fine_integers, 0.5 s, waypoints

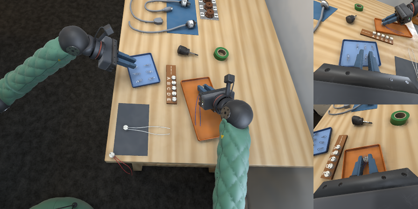R 962 48 25, 34 72 -60, 90 -43 0, 16. L 799 282 64, 68 -51 -54, -59 -81 2, 14. Camera 546 -77 643, 33 27 -90, 76 -65 9
96249,4811,2548,-20722,-13152,-10330,1563,79945,28230,6406,23856,-7720,13045,1441

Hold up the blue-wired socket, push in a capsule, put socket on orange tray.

96503,5055,1905,-20726,-13153,-10350,50,81738,27087,4262,23839,-7908,13198,1441
